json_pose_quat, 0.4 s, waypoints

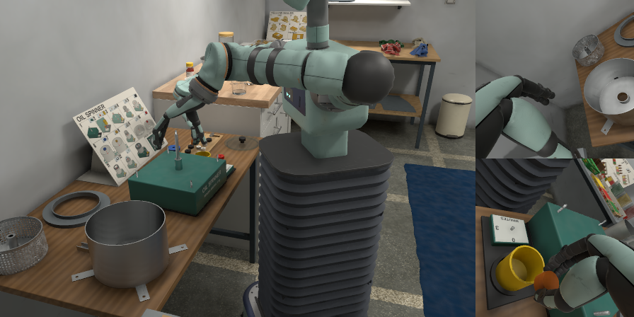R 358 -370 863, 0 -2 -100, -9 100 -2, 22, tips 13 21 105, 20 54 105, 6 56 105. L 460 289 1145, 0 0 -100, -100 8 0, 81, tips 13 10 103, 18 -89 104, 3 -90 105. Base. Camera 521 1124 1501, -20 -88 -43, -97 23 -1
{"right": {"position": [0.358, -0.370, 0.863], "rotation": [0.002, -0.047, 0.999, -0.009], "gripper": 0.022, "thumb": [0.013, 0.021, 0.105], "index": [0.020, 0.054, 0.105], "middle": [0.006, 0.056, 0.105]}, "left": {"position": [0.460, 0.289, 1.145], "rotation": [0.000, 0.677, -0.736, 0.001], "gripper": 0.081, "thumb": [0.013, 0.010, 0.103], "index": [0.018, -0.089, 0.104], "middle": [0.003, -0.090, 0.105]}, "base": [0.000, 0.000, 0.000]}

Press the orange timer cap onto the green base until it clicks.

{"right": {"position": [0.285, -0.308, 0.848], "rotation": [-0.002, -0.183, 0.983, -0.003], "gripper": 0.007, "thumb": [0.014, 0.028, 0.102], "index": [0.020, 0.051, 0.105], "middle": [0.005, 0.053, 0.104]}, "left": {"position": [0.460, 0.290, 1.145]}}
